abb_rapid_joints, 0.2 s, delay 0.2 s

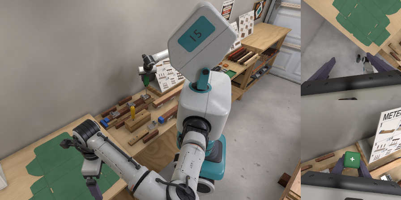R joints 109 63 -114 111 -114 89 -73, 490 -421 217, 27 -43 -86, -85 -53 0, 42. L joints 4 109 14 105 114 -101 38, 345 456 357, 0 0 -100, 33 -94 0, 128. Torso joints 357. Base. Camera 63 718 1020, 25 -72 -64, -95 -32 -1
T_ROB_R: MoveAbsJ [108.9,62.8,-113.7,110.8,-113.8,89.2,-73.4], vmax, fine, tool0;
T_ROB_R: g_MoveTo 41.9;
T_ROB_L: MoveAbsJ [3.8,109.5,13.7,104.8,113.5,-101.1,38.3], vmax, fine, tool0;
T_ROB_L: g_MoveTo 128.0;
Set_torso [356.8];
Set_base [0.0,0.0,0.0];

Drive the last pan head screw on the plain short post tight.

T_ROB_R: MoveAbsJ [108.3,63.2,-114.1,110.9,-114.3,88.2,-73.1], vmax, fine, tool0;
T_ROB_R: g_MoveTo 31.8;
T_ROB_L: MoveAbsJ [3.4,109.8,14.0,104.6,113.8,-101.0,38.3], vmax, fine, tool0;
